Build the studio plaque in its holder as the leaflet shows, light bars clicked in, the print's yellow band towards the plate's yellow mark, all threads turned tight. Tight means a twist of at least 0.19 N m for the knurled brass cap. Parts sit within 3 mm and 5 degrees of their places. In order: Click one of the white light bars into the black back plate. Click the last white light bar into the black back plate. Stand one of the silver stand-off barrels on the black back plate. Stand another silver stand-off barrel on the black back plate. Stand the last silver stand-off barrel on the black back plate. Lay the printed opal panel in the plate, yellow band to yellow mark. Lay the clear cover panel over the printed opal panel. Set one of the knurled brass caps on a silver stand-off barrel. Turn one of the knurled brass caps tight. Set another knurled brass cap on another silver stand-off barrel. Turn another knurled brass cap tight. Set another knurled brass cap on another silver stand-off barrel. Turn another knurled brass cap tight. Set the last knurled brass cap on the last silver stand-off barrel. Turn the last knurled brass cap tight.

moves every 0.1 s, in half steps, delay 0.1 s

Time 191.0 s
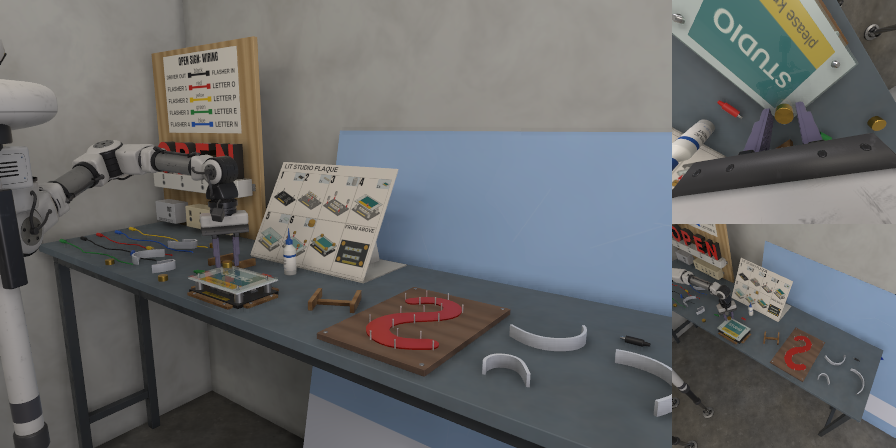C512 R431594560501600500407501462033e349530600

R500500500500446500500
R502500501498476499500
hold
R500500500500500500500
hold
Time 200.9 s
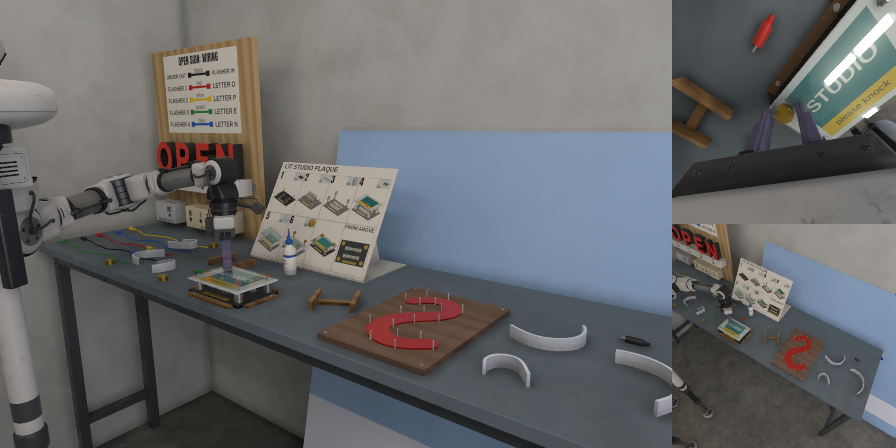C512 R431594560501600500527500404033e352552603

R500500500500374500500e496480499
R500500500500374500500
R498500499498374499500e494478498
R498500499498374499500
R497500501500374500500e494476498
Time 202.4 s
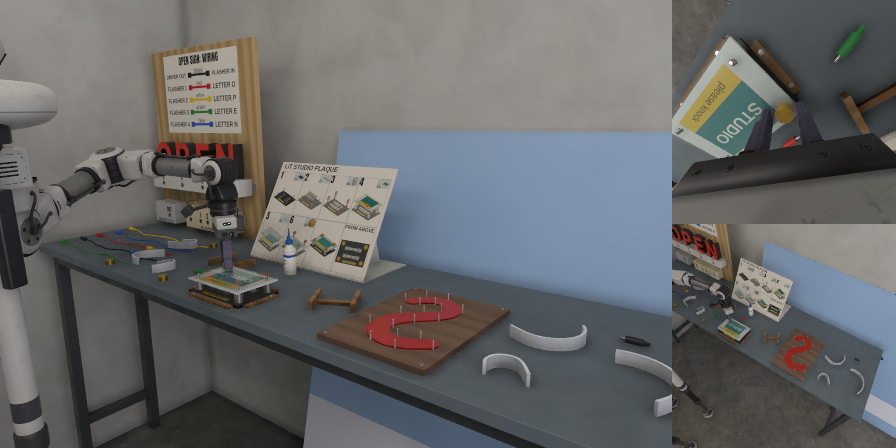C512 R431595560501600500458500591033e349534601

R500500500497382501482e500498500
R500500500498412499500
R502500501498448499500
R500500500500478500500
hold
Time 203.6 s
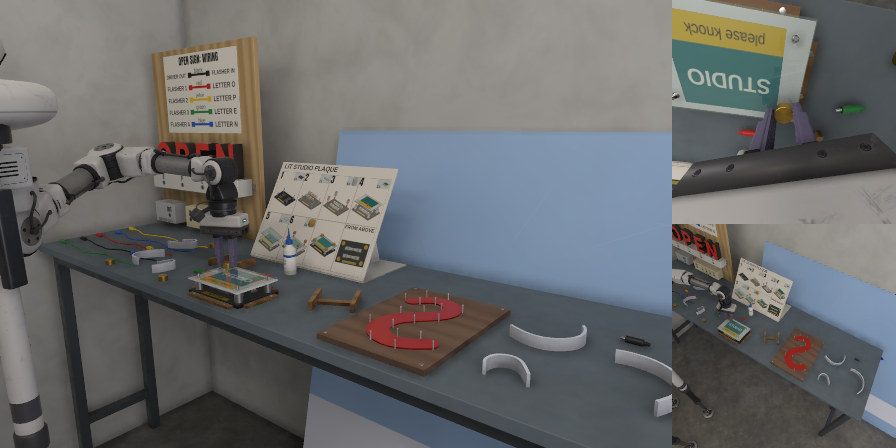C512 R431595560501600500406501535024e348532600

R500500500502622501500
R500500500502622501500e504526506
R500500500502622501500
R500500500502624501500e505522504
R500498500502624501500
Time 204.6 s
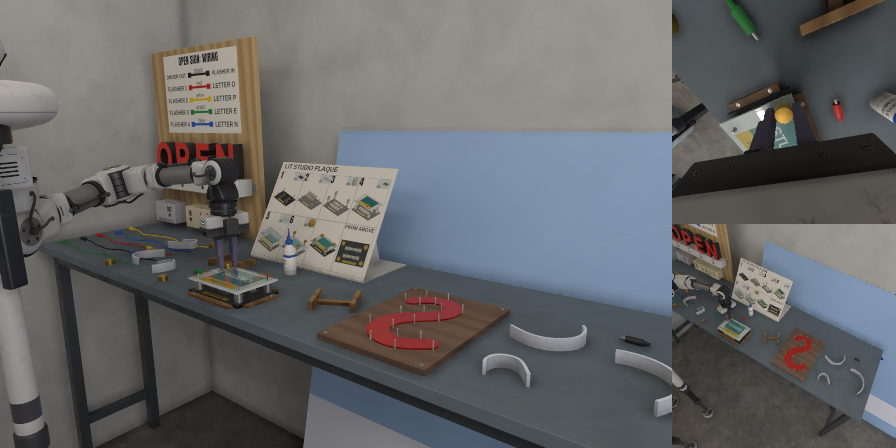C512 R431595560500600500586499551024e351546603

R500498500500620500500
R500498500501604498500e502512501
R502498501501586498500
R500498500501578498500
R500498500500576500500e502510501
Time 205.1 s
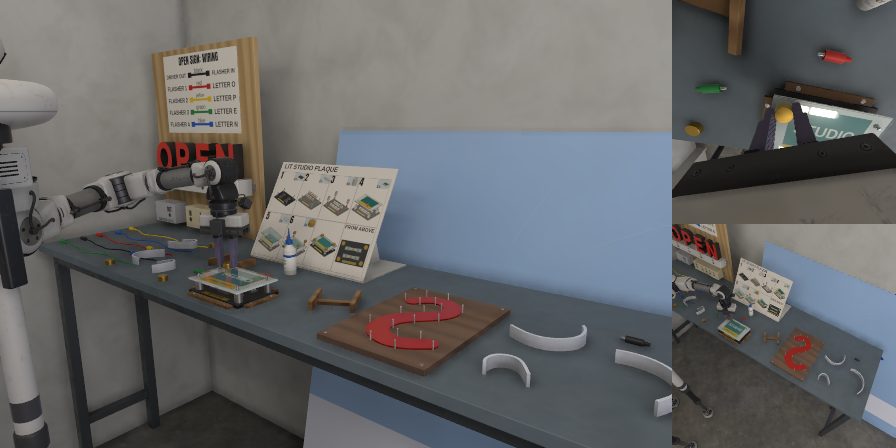C512 R431595560501600500593499464025e352551603

R500500500502576501500
R500500500502572501500
R500500500500548500500
hold
hold
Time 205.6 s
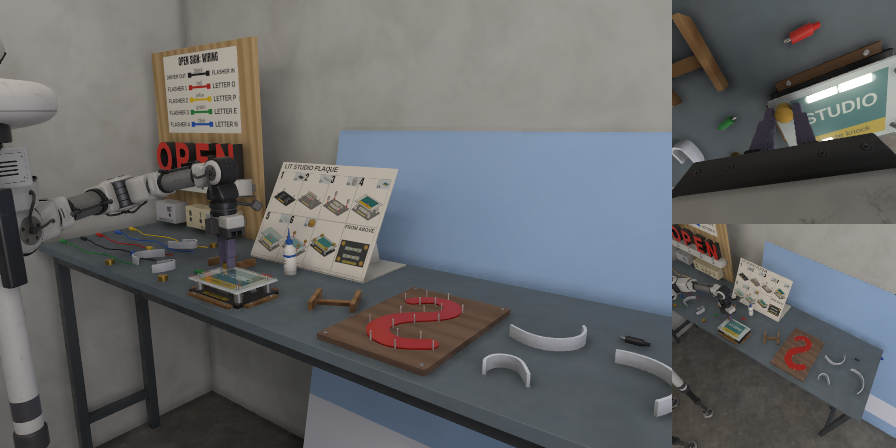C512 R431595560501600500563500422024e352553603

hold
R500500500500502500511
hold
hold
hold
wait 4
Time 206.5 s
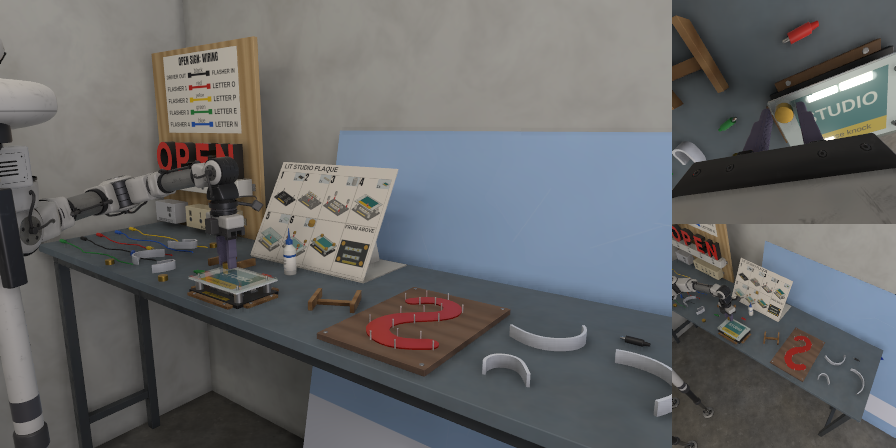C512 R431595560501600500562500421035e352554603

R497476501500498500500e494464498
R495452509500492500509e484434497
R489442534500468500500e469432498
R480452561500440500500e454458504
R473472588500416500500e441476508
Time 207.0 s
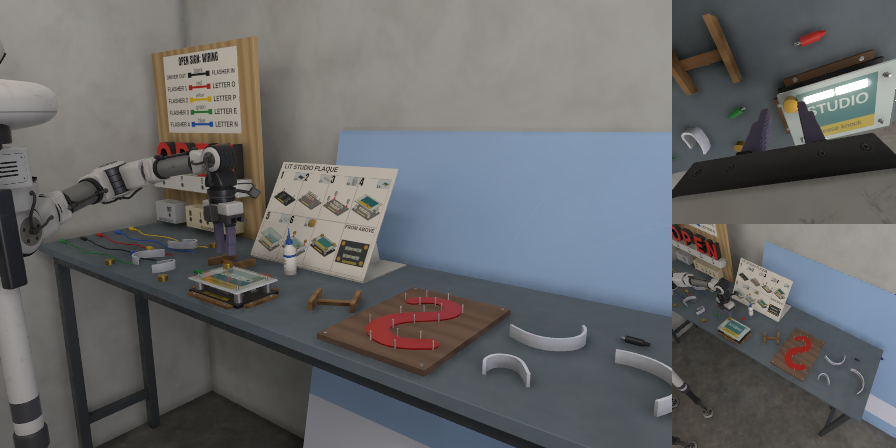C512 R430586565501600500573500431044e349544603

R467490603500402500500e432486509
R465500608498394499500e432492507
R464500610500394500500e438486503
R464500610500394500500e443486500
R465500608500394500500e452488499
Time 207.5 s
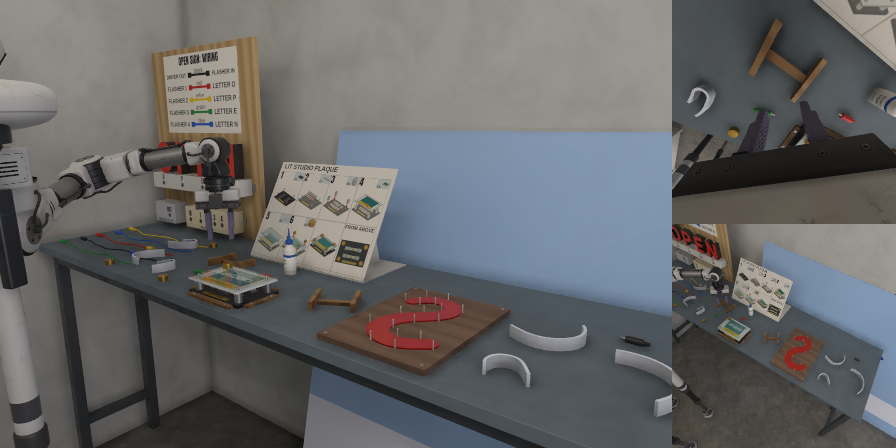C512 R422584591501600500599499512044e334540605

R467500609500394500500e461490498
R467500609500394500500e470486496
R465500608500396500500e476488496
R465500608500396500500e480492498
R466500611500394500500e488496498
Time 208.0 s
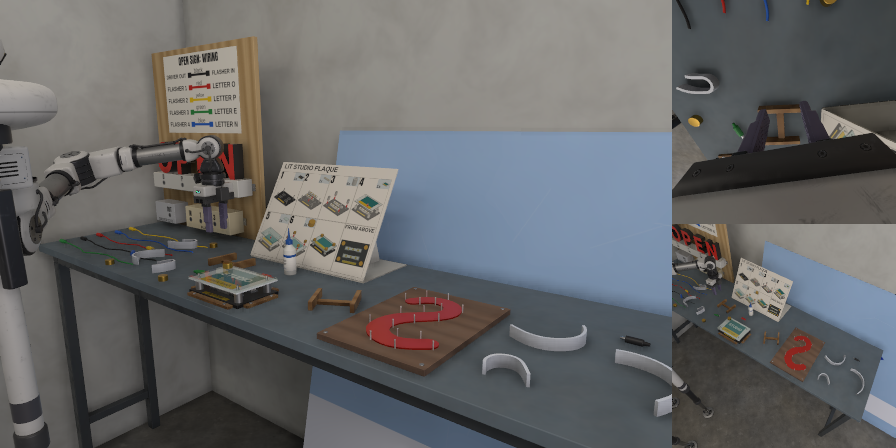C512 R413584618501600500550500586044e324537604

R467500609500394500500e496494499
R466500605500398500500e503494499
R468504597500406500500e509496499
R475516582500422500500
R482532561502440501500
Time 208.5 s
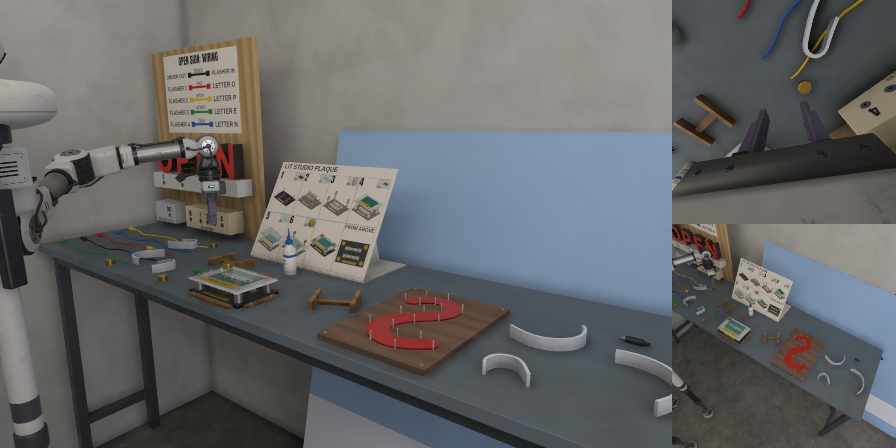C512 R405584645501600500465501594044e323536604

R490548537502464501500
R494560517500482500500
R498558506e494522504
R499552502
R500528500
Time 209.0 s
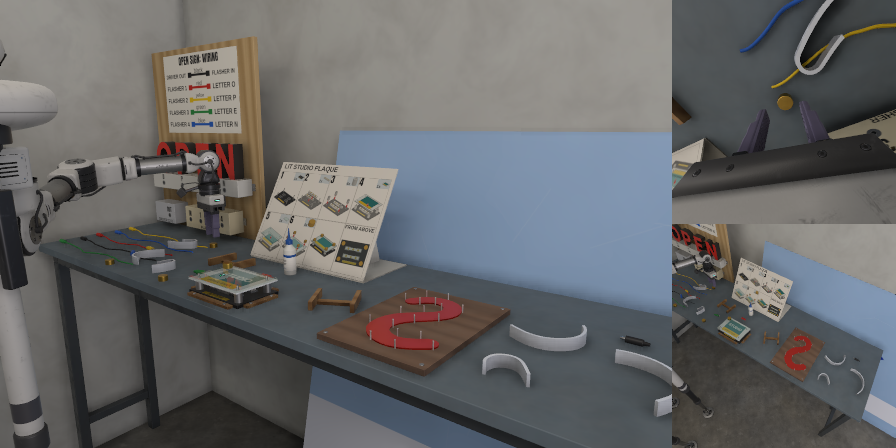C512 R403597652501600500444501583044e324542605

R500512500
hold
hold
R500510500
R499520502
R497526501
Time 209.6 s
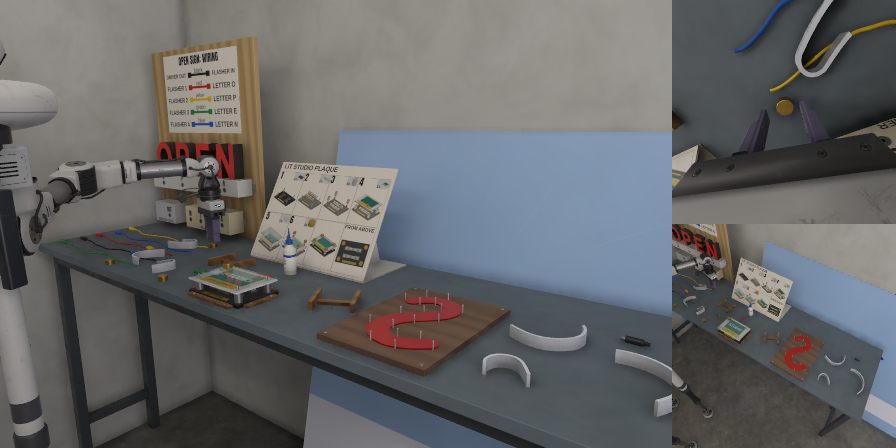C512 R403601652501600500444500583044e324543606

R497524501
R500514500
R500506500
hold
R500500500500498500460
R500500500500498500460
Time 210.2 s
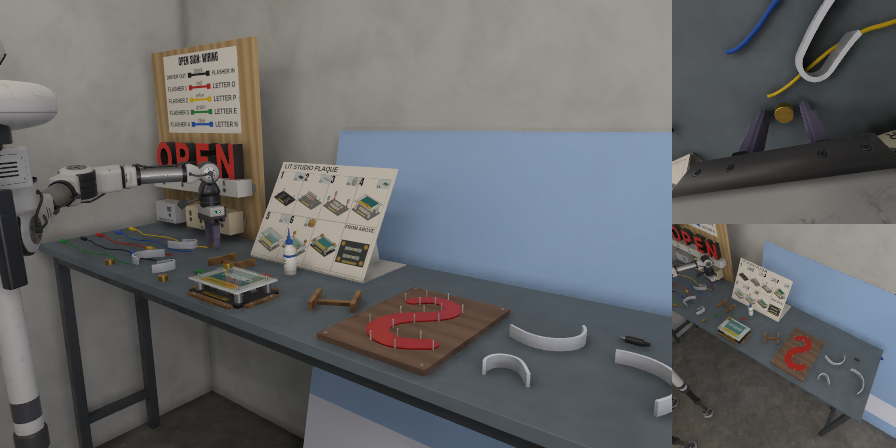C512 R403605652501600500444500583044e323546606

R500500500500500500460
R500500500500502500460
hold
hold
hold
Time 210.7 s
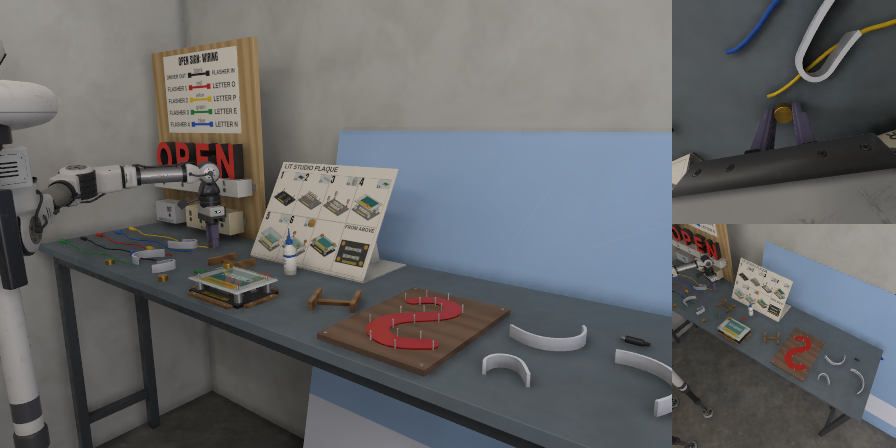C512 R403605652501600500444500583024e323546606

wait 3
R500476500
R501450498
R501420496500498500500e506460494
R506410487500494500500e508450490
R520420458500484500500e506450489
R536446423500472500500e503460490
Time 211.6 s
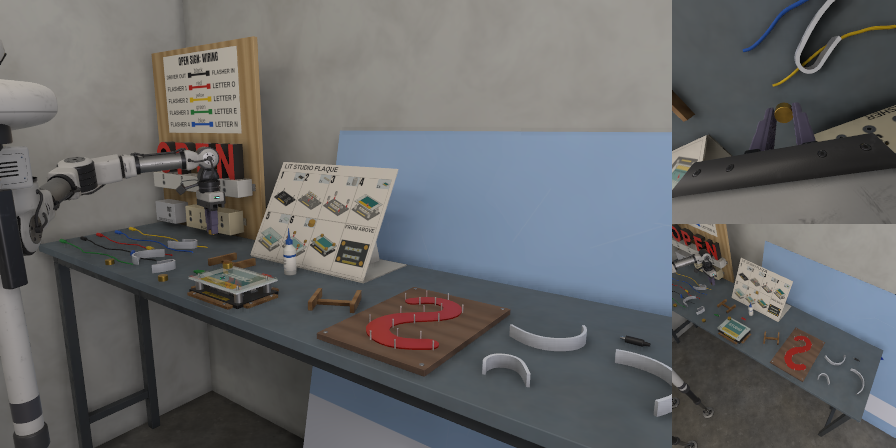C512 R403591651501600500443500582024e324539605

R550472398500462500500e504472493
R556490386500458500500e513476494
R558500380497456501500e521480494
R558500380497454501500e530478493
R560500381498454499500e536478493
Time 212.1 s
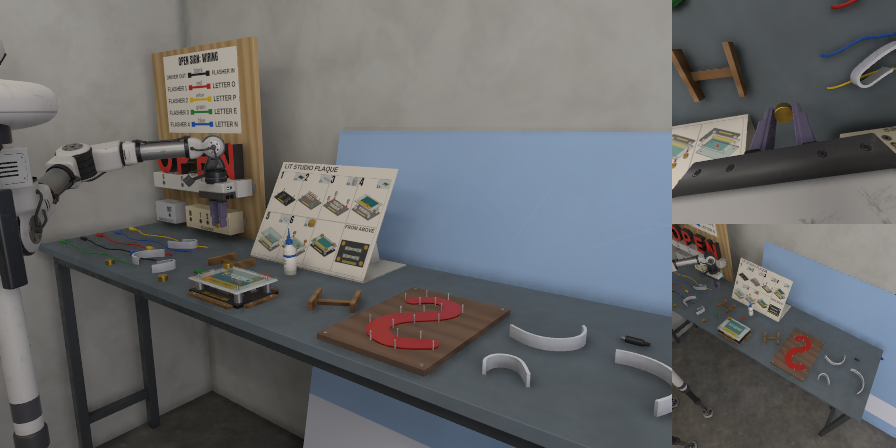C512 R415584627500600501420500560024e326531603

R560500381498454499500e542502499
R558500380498454499500e549506499
R557502382498454499500e555496493
R557500382500456500500e565490488
R558498380500456500500e573508490
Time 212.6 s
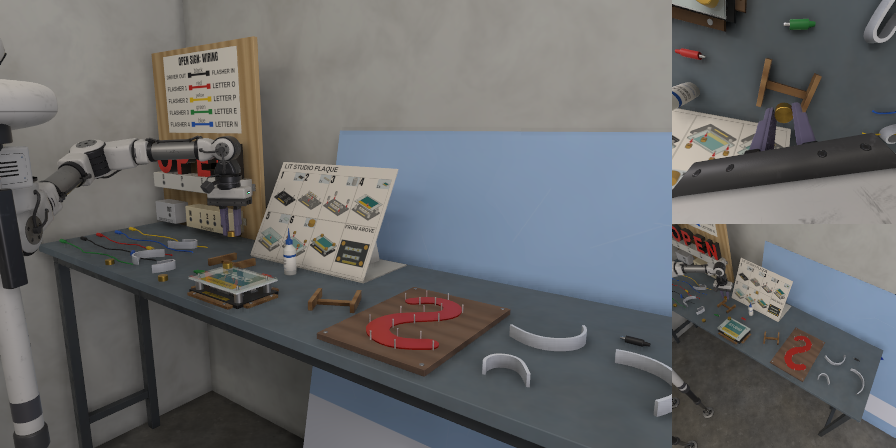C512 R429584596501600500403500524024e338529601

R560500381498454499500
R558500380498454499500
R557498382500454500500e585502473
R557498382500454500500e588508468
R559500383498454499500
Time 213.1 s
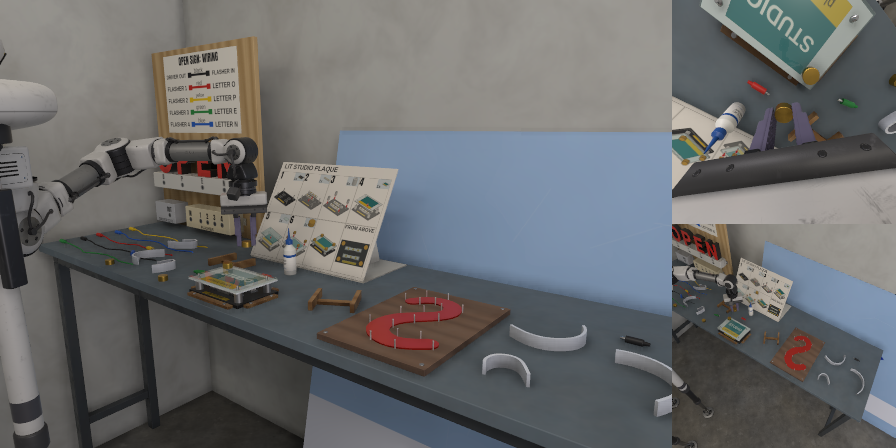C512 R444583566500600501401500485024e358529596

R557502384498456499500
R550508398501462498500
R538518422501470498500
R524532453500482500500
R511538478498492499500e518510491
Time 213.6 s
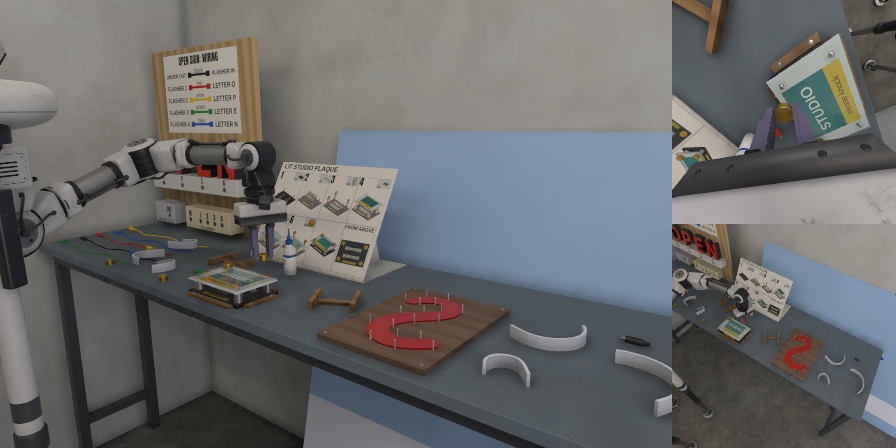C512 R457585539500600501412501452024e378529586

R504528495e504506499
hold
hold
hold
R500506500502498501500
R499512497
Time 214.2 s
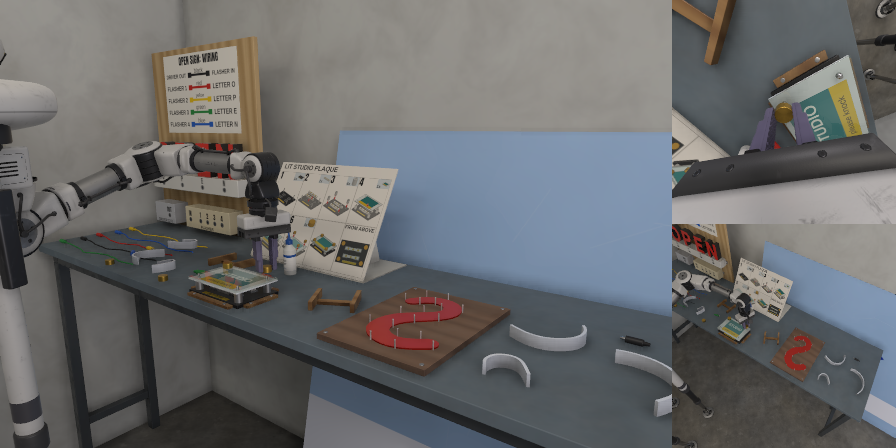C512 R458591536501600500414500449024e380531585

R499514497502500501500
R500510500
R500508500
R500506500500508500500
R500504500500548500500
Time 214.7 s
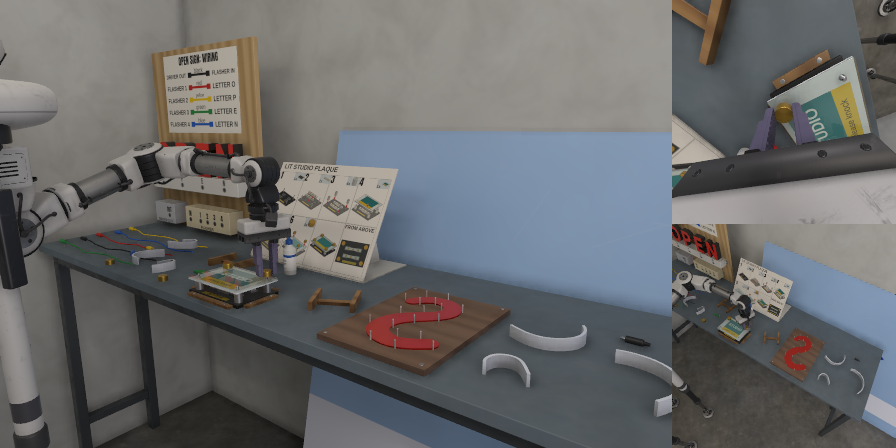C512 R458593536500600501415501448024e381532584

R500500500500592500500e503518505
R500500500500618500500
R500500500501622503500e505522504
R500500500501622503500e506520502
R500500500501622503500
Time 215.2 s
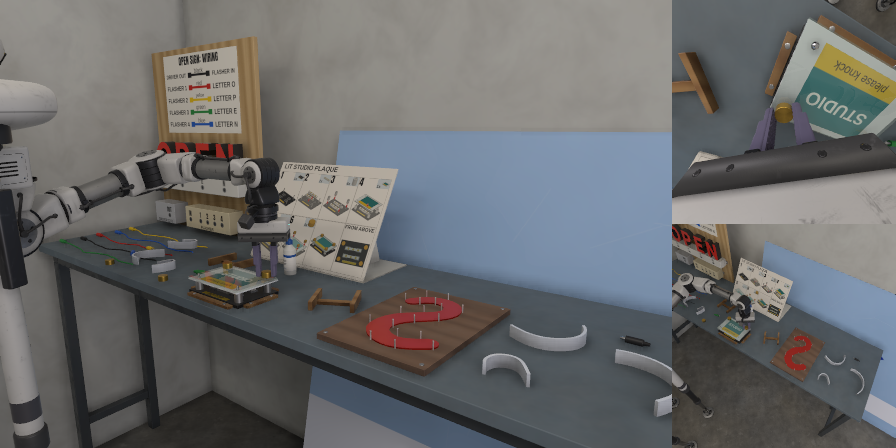C512 R458594536500600501402500520024e381537586

R500500500499624502500e506520502
R500500500501624503500
R500500500501624503500e504516501
R501500498501624503500
R501500498501624503500e504512499
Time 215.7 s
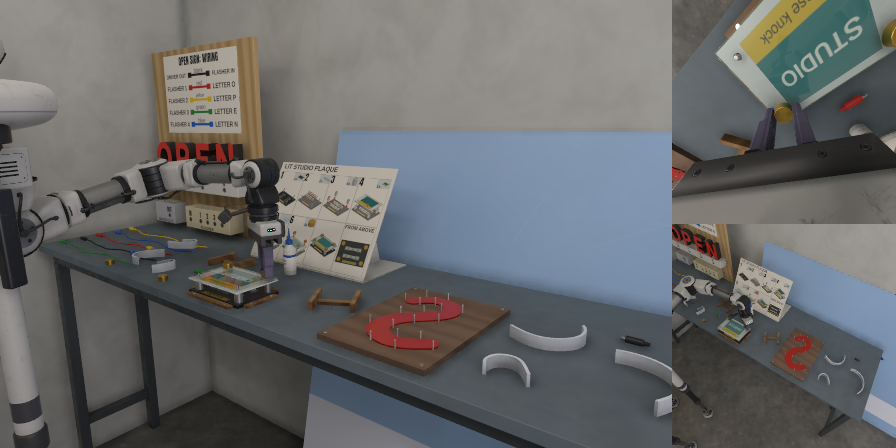C512 R458594536501600501471499596024e382542587

R501500498501622503500
R500502500502622501500e502510501
R500502500500624500500
R500502500499624502500e502510501
R500502500501624503500
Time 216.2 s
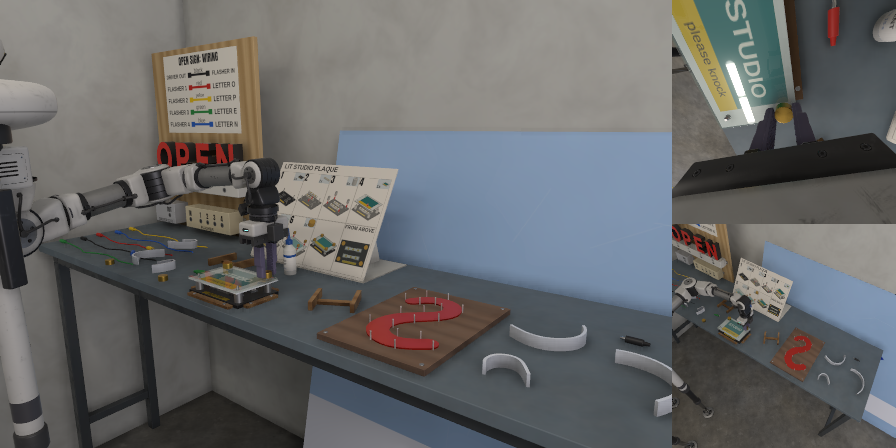C512 R458594536500600501570499571024e383546587

R500502500499624502500e499510502
R500500500499624502500
R500500500499622502500e499510502
R500500500501622503500
R500500500501624503500e503506499
